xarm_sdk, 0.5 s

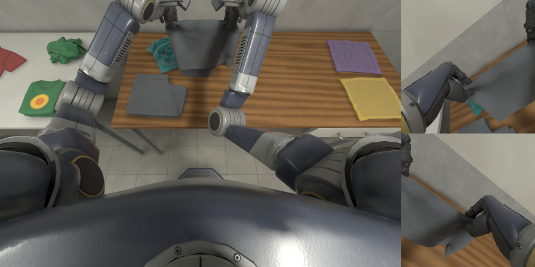R 658 -100 1123, 33 11 -94, 94 8 34, 4, tips 15 32 124, 22 51 126, 4 52 126, -13 48 122, -28 49 109. L 659 98 1122, 33 -12 -94, -94 9 -34, 4, tips 16 -33 125, 21 -52 126, 5 -53 126, -13 -49 123, -28 -49 109. Base. Head 0 69. Camera 91 2 1464, 36 0 -93, 0 -100 0
right.set_servo_cartesian([657.8, -100.4, 1123.0, 159.9, -4.4, 96.5])
right.set_gripper_position(38)
right.move_thumb(15.4, 32.4, 124.1)
right.move_index(22.1, 51.0, 125.9)
right.move_middle(4.1, 52.3, 125.7)
right.move_ring(-13.1, 48.5, 122.4)
right.move_little(-28.1, 49.4, 109.3)
left.set_servo_cartesian([658.6, 98.5, 1122.1, -160.2, -4.8, -97.1])
left.set_gripper_position(38)
left.move_thumb(16.0, -33.0, 124.7)
left.move_index(21.3, -51.9, 126.1)
left.move_middle(4.7, -52.7, 125.7)
left.move_ring(-12.7, -49.0, 122.5)
left.move_little(-27.8, -48.6, 109.5)
base.move(0.0, 0.0, 0.0)
head.move(-0.1, 68.8)

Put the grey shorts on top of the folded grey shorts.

right.set_servo_cartesian([657.5, -100.6, 1123.6, 159.9, -4.4, 96.6])
right.set_gripper_position(0)
right.move_thumb(19.2, 65.3, 109.9)
right.move_index(18.4, 29.6, 115.7)
right.move_middle(4.8, 42.1, 120.4)
right.move_ring(-12.7, 48.0, 121.8)
right.move_little(-27.9, 49.6, 109.3)
left.set_servo_cartesian([658.4, 98.7, 1122.7, -160.1, -4.7, -97.1])
left.set_gripper_position(0)
left.move_thumb(19.7, -68.5, 108.5)
left.move_index(19.0, -30.3, 116.2)
left.move_middle(4.9, -43.2, 120.9)
left.move_ring(-12.9, -46.4, 121.9)
left.move_little(-27.8, -49.1, 109.4)
base.move(-3.4, 128.9, 0.0)
head.move(0.0, 68.7)
